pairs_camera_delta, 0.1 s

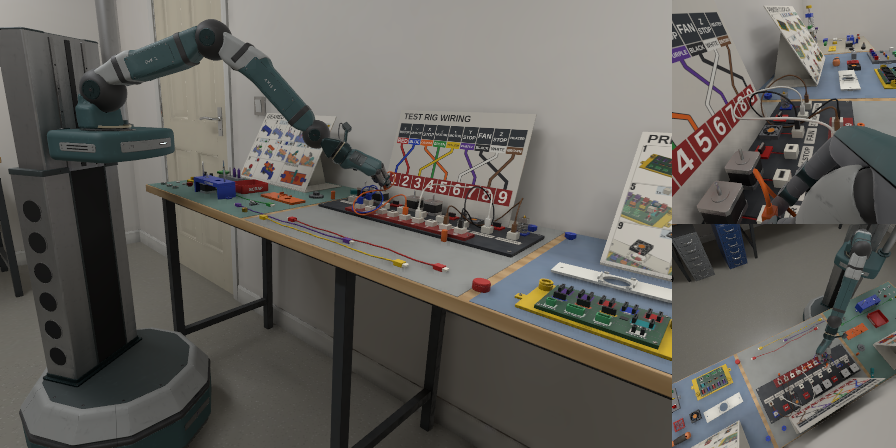R 136 -116 1173, 52 53 67, 65 26 -71, 0, tips 15 38 125, 16 59 126, 7 45 63. Base. Camera 297, 3 -96 -27

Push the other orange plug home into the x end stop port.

position x=+4 y=+15 z=+3 rotation rx=+0.0 ry=+0.2 rz=-0.6 thumb thumb_x=+1 thumb_y=+14 thumb_z=-5 index index_x=+2 index_y=-16 index_z=-6 middle middle_x=+0 middle_y=+0 middle_z=-1 | base forward=+0 left=+0 turn_left=+0.0
